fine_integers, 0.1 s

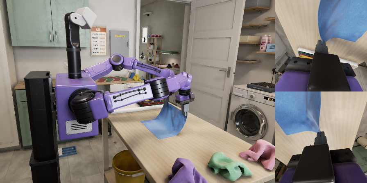R 655 -88 965, 15 1 -99, 99 4 15, 2. L 648 125 967, 14 20 -97, -99 -2 -15, 2. Base. Camera -8 -959 1357, 37 90 -24, 93 -37 2
65455,-8805,96526,21053,21850,1631,192,64774,12493,96650,-20866,20093,527,192,0,0,0

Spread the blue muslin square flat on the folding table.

63279,-8871,96121,20818,21417,2170,0,62975,12313,96251,-20694,19654,-73,0,-1,-1,4
